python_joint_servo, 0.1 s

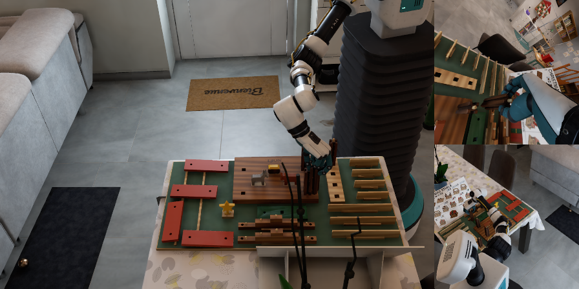R joints 29 46 70 71 -82 -69, 505 -500 208, 13 -10 -99, 60 80 0, 20, tips 15 28 124, 24 64 125, 6 64 125, -10 43 56, -22 42 51. Torso joints 440. Base. Camera 1486 -908 1254, -75 8 -66, 18 98 -9
arm.servo_j([0.510, 0.808, 1.227, 1.246, -1.426, -1.203])
arm.gripper.move(0.020)
arm.move_thumb(0.015, 0.028, 0.124)
arm.move_index(0.024, 0.064, 0.125)
arm.move_middle(0.006, 0.064, 0.125)
arm.move_ring(-0.010, 0.043, 0.056)
arm.move_little(-0.022, 0.042, 0.051)
torso.move(0.440)
base.move(0.000, 0.000, 0.000)

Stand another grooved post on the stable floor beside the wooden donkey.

arm.servo_j([0.498, 0.861, 1.163, 1.203, -1.289, -1.059])
arm.gripper.move(0.005)
arm.move_thumb(0.016, 0.044, 0.119)
arm.move_index(0.023, 0.057, 0.123)
arm.move_middle(0.006, 0.056, 0.122)
arm.move_ring(-0.010, 0.042, 0.056)
